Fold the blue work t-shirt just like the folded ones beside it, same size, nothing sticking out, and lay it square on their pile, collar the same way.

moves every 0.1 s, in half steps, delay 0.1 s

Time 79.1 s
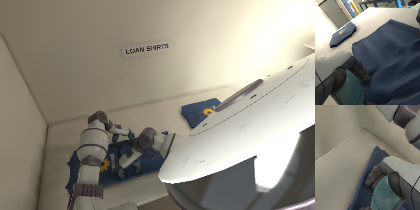C538 R462737399500600501406500467059t521518653i530597655m506597654e589697374 L444735451500600500405500467058t521481653i530404654m506403655e432684337

Rt503540490i500476495m500487497 L498508500t503465492i500521496m500510497
R500508502t503534490i500478495m500487497 L498510500t503466490i500522495m500512497
Rt502517495i500487497m500491499 Lt502481495i500514497m500510499
R502506500t500502501i500494499 Lt500497501i500505500
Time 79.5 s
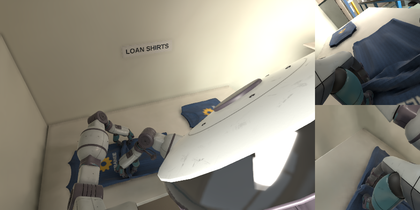C538 R462737399500600500406500467008t523552646i530578651m506585651e589697374 L444736451501600500406501467011t523450647i530422651m506414652e432684337

R502508500t500496503i500497500m500498501 L498506500t499504503i500502501m500502502
Rt499493504i500499501m500500502 L498510500t499507503i500500501
R500510500t500492504i500501502 Lt499507503i500499501
Rt500493503 Lt499506503
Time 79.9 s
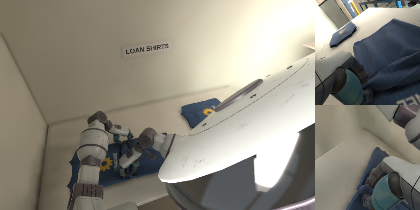C538 R462737399499600501406499467010t522549649i530577652m506581652e589697374 L444736451501600500406501467010t523451649i530423652m506419653e432683337

Rt500494502m500500501 L498512500t499506502i500497502m500500501
Rt500494502i500503501 Lt499506502m500499501
R502510502t500489502i500506501m500504501 Lt499510502i500493502m500496501
Rt500484502i500510501m500507501 L498512500t499514502i500489502m500493501
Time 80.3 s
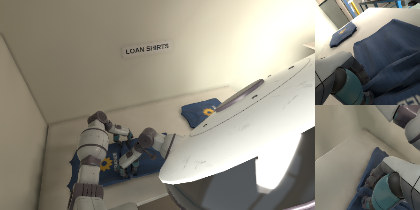C538 R461737399499600501406499467014t522545651i530577653m506581653e589697374 L444736451501600500406501467016t522457652i529424653m506419654e432683337

Rt500484502i500511501m500508501 Lt500515501i500488501m500493500
R502510502t500485502i500510501m500507501 L498512500t500514501i500489501m500494501
Rt500487501i500508501m500505501 L498510500t500512501i501490501
R500510502t500488501m500504501 Lt500510501i501492501m500497501
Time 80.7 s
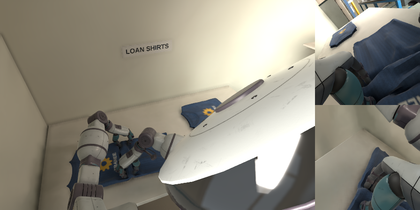C538 R462737399499600501406500467036t521532653i530588654m506588654e589697374 L444735451501600500406501467037t521470653i529414654m506411654e432683337

R500508502t500490500 Li501493501
Rt500499500i500501500m500501500 Lt500498500i500498500m500501500
Rt501512499i500494499m500497499 L498510500t501487498i500506499m500504499
Rt502525496i500486497m500492498 Lt502475495i499514497m500508498
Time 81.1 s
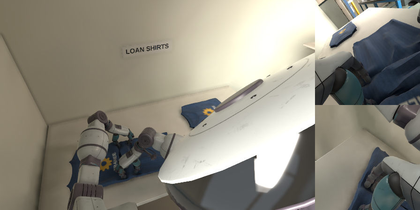C538 R462737399500600501406500467045t521525653i530590655m506590654e589697374 L444735451501600500406501467045t521475653i530410654m506410655e432684337

Rt503536490i500478494m500488497 Lt503466490i499521495m500512496
Rt503533489i500479494m500488497 Lt503469489i500520494m500511496
R500506500t502518493i500487496 Lt502483494i500513497m500508498
R502506500t501507498i499492499m500496500 L498506500t500493499i500507499m500503501
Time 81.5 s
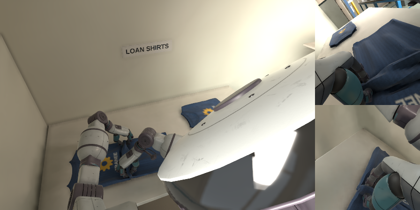C538 R462737400500600501406500467005t523552648i530576652m506579652e589697374 L444736451501600500406501467005t523449647i530424651m506421651e432684337

R502508500t500502501i499495500m500498501 L498508500t500499501i500504500m500501502
Rt500497502i500498500m500500501 L498510500t499502502i500502501
R500510500t500496502i500499500m500499501 Lt499504502i500501501
Rt500496502i500500501 L498512500t499504502i500500501m500500501
Rt500495502i500501501m500500501 Lt499504502i500499501
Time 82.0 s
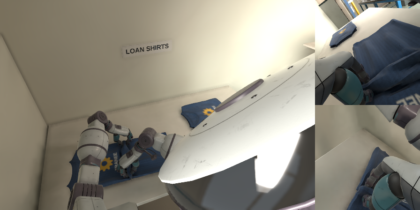C538 R461737399499600501406499467009t522548650i530576653m506578653e589697374 L444736451501600500406501467009t523453651i530425653m506423653e432683337

R502512502t500495502m500501501 Lt499504501i500498501
R502512502t500492502i500504501m500503501 Lt499507501i500496501m500498501
Rt499489502i500506501m500504501 L498512500t499510501i500493501m500495501
R502510502t499488502i500507501m500505501 Lt499511502i500492501
Rt500488502i500506501m500505501 L498510500t500510502i500492502m500495501
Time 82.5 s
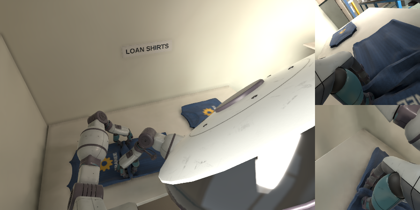C538 R462737399499600501406499467016t521542652i530578654m506580654e589697374 L444736451501600500406501467018t521460652i529423653m506421654e432683337

R500510502t500489502i500505501 Lt500509502i501493502m500496501
Rt500489502i500504501m500503501 Lt500508501i501494501
R502510502i500504501 Li501494501
R502510502t500498500i500501500m500501500 L498510500t500500501i500499500m500502500
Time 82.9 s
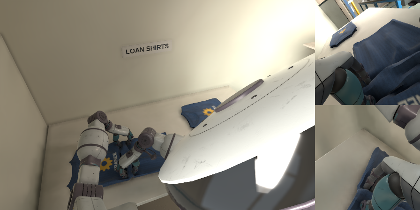C538 R461737399499600501406500467028t521534653i530583654m506583654e589697374 L444735451501600500406501467029t521467653i530418654m506417655e432683337

R502510502t501508499i500496499m500498499 Lt501493499i500503500m500502499
Rt502516496i500491497m500495498 Lt501484496i499509498m500505498
R500508502t503525493i500485496m500492498 Lt502476493i499514496m500507497
Rt503523492i500486496m500493498 Lt501483495i500510497m500505498
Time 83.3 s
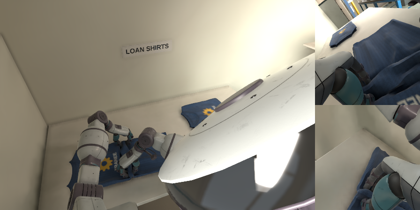C538 R462737399500600501406500467015t522543651i530578653m506580653e589697374 L444736451501600500406501467016t522458651i530423653m506420653e432683337

Rt501513496i500491498 Lt501494498i500504499m500502500
R500506500t501506499i500495499m500498500 Lt500500501i500501500m500500501
R502508500t500502500i500497500m500499501 L498510498t500503501i500500501m500499501
R502510500t500499501i500499500 Lt499504502i500499501
Rt500498501i500500501m500500501
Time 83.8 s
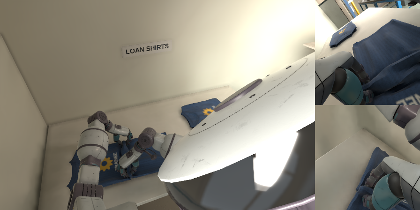C538 R462737399499600501406500467007t522548650i530575653m506577653e589697374 L444736451501600500406501467009t522453651i529426653m506422653e432684337

Rt500497502 L498512500t499504501i500498501m500500501
Rt500496502i500501501
hold
Rt500494501i500502501m500501501 Lt500504501i500497501m500499501
Ri500501501m500500501 Lt500504501i500496501
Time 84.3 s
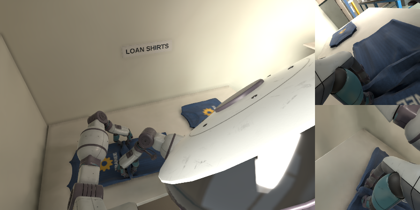C538 R462737399499600501406499467010t522546652i530575654m506577654e589697374 L444736451501600500406501467012t522457652i529426653m506423654e432683337

R500510502t500494502 Lt500497500i500501500m500501500
Rt500494502 Lt501490498i500505499m500503499
Rt500494502i500502501 L498510500t502484495i500509497m500505498
R502510502t500498500i500501500 Lt503476491i500515495m501509497
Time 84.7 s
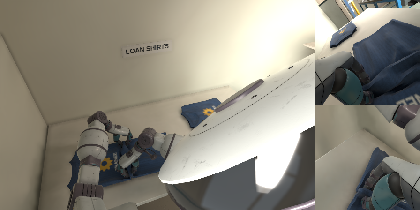C538 R461737399499600501406500467012t522543653i530575654m506576654e589697374 L444736451501600500406501467008t522454651i529427653m506424653e432683337

Rt500506499i500496499m500498500 Lt502478491i500515494
R502508502t501513496i500491497m500495498 Lt502480492i500514495
Rt502516495i500489496m500494498 Lt502481493
R500508500t503523491i499484494m501492497 Lt503474489i500518493m500508497
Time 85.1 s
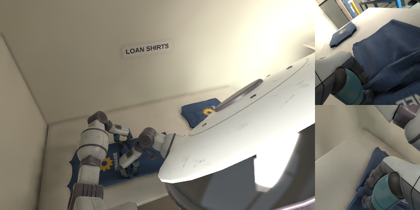C538 R462737399500600501406500467007t522547652i530573654m506575654e589697374 L444736451501600500406501467004t523451651i530428653m506427653e432684337

R500508500t503525490i499483494m501492497 Lt503473488i499519493
Rt504529487i499479492m501490496 Lt503471487i499521492m500509496
Rt504531486i499478491 Lt503470486m500509496
R500510502m500489495 L498512500i500522491m500510496
Rt504532485i500477490 Lt503469486
hold
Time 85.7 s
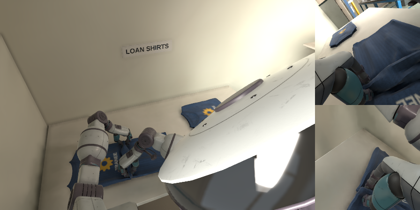C538 R462737399499600501406500467004t521548651i528572654m506573653e589697374 L444736451501600500406501467003t523451651i530428653m506428653e432683337

Li498522491m501510496
Li498523491
Lt503468485
L498510500
Li499523490m501510496
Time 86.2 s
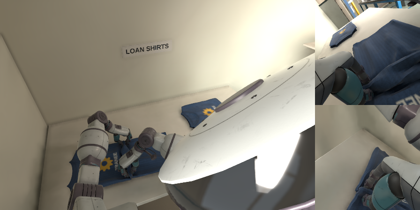C538 R462737400499600501406499467004t522548651i531572654m506573653e589697374 L444736451501600500406501467002t523452652i530428654m506429653e432683337

hold
R502504500 L498506500
R504494500 L498496500502500502500i502524490m500510495
R504484502 L500486502
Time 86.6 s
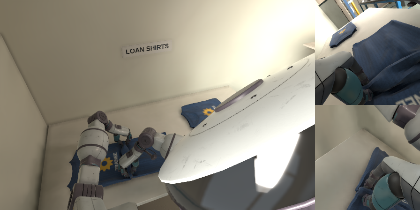C538 R462737399499600501406500467004t522548651i531572654m506573653e589697374 L444735451501600500405501467002t521452652i526428654m506430653e432684337

R504476502 L502476502502498502500t505467484
R504472502498500500500 L504470502504498502500
R506470500 L506470500504500502500
R506468502 L506470500504500502500t505466485
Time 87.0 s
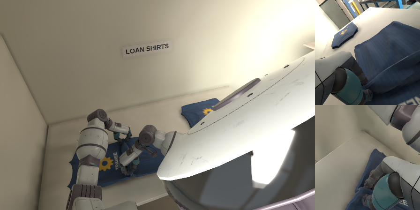C538 R462732400499600500406500467004t522548651i531572654m506573653e590696375 L444731452499600503406500467002t521452652i524428654m505431653e431684336

R508468504500500498500 L506468502504500502500
R510468504 L508468502504500502500
R510464504 L510466502504500502500t505466484m501510496
R510462504 L510464502504500502500i505525490
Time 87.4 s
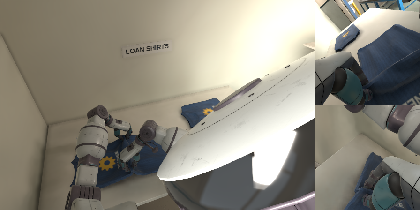C538 R464724400500600500406500467004t522548651i531572654m506573653e591694378 L446723452497600506406499467002t521451652i524428654m505431653e430684335

R512462504 L512464504504500502500
R514462504 L514462504506500502500m501511495
R516460506 L516460504506500502500t502464483
R518458508 L518460506506500502500i490520491
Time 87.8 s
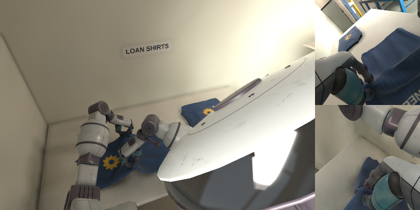C538 R467716402500600500406500467004t522548651i531572654m506573653e592691381 L448715453496599510406499467001t524452653i539432654m506430654e429684335

R520458508m501489495 L520458508506500502500
R522458510 L522458508506500502500
R522456508 L524456508506500502500i497524489
R524454510 L526456508506500502500
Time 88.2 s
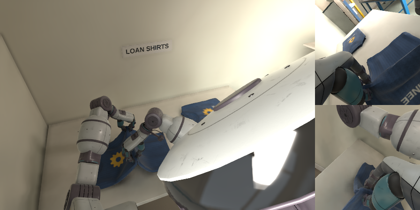C538 R471706403500600500406500467004t522548651i531572654m506573653e595688384 L452705455494599515406499466001t520451652i530430654m505431654e429683336

R526454510 L526454508506500502500
R526454510 L526454510506500502500m501511495
R526454512 L528454510506500502500
R528452512 L528454510508500502500
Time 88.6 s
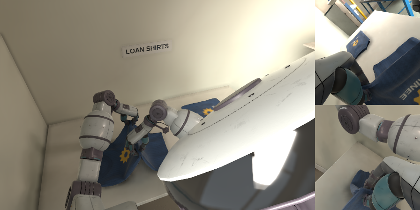C538 R476696405500600500406500467004t522548651i531572654m506573653e598684387 L458695457492598519406499466001t518452652i525430654m505431654e430681338

R528452512 L528452510508500502500
R526452510 L528452510508500502500e486478512
R524452510 L528454510508500502500e478472512
R524452510 L524454508506500502500
